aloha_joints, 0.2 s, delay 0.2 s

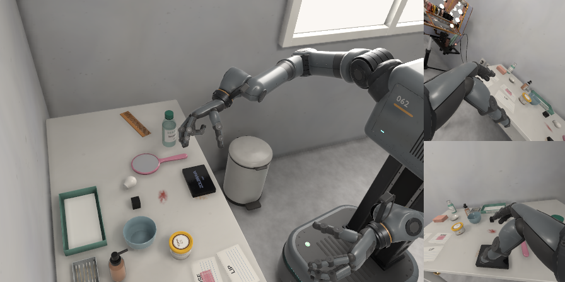R joints -12 64 6 123 61 -36 61, 565 -326 136, 34 67 -67, 93 -36 11, 88, tips 17 -5 124, 28 99 125, 6 99 125, -13 40 67. L joints -22 15 -37 132 -40 -39 118, 480 75 109, 65 -69 -32, -73 -69 0, 96, tips 17 13 122, 29 -106 124, 6 -107 125, -18 -107 121. Torso joints 460. Camera 971 305 838, -42 -61 -68, -86 50 8
[-0.390, 0.258, -0.641, 2.304, -0.706, -0.677, 2.066, 1.00, 0.017, 0.013, 0.122, 0.029, -0.106, 0.124, 0.006, -0.107, 0.125, -0.018, -0.107, 0.121, -0.207, 1.117, 0.104, 2.150, 1.062, -0.630, 1.072, 0.92, 0.017, -0.005, 0.124, 0.028, 0.099, 0.125, 0.006, 0.099, 0.125, -0.013, 0.040, 0.067, 0.460]

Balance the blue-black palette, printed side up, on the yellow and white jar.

[-0.390, 0.258, -0.642, 2.304, -0.706, -0.677, 2.066, 1.00, 0.017, 0.013, 0.122, 0.029, -0.106, 0.124, 0.006, -0.107, 0.125, -0.018, -0.107, 0.121, 0.000, 1.208, -0.111, 1.971, 1.398, -0.661, 0.647, 0.92, 0.017, -0.006, 0.124, 0.028, 0.099, 0.125, 0.006, 0.099, 0.125, -0.013, 0.040, 0.067, 0.460]
